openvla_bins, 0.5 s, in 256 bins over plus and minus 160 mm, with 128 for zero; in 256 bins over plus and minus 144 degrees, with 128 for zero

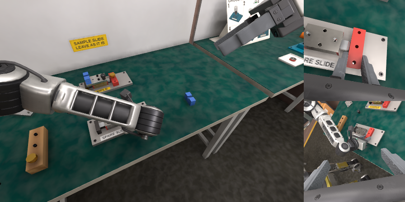R 145 -113 291, -74 47 48, 31 -39 87, 110. L -67 67 534, -29 10 95, 89 -32 31, 27. Base. Camera 1285, 0 -69 -73

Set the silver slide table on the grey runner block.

128 128 128 128 128 128 255 128 128 129 128 128 128 98 128 128 128
